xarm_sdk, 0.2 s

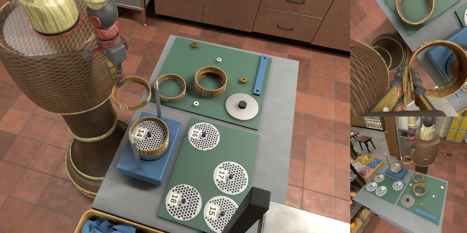R 225 -188 194, 0 0 -100, 52 -85 0, 2. Base. Camera 329 -854 959, 7 54 -84, 99 -14 0
arm.set_servo_cartesian([224.6, -187.6, 194.1, 179.8, -0.2, 31.4])
arm.set_gripper_position(12)
base.move(0.0, 0.0, 0.0)

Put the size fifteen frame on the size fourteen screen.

arm.set_servo_cartesian([218.0, -199.0, 196.4, 179.8, -0.2, 31.2])
arm.set_gripper_position(2)
base.move(0.2, 0.0, 0.0)
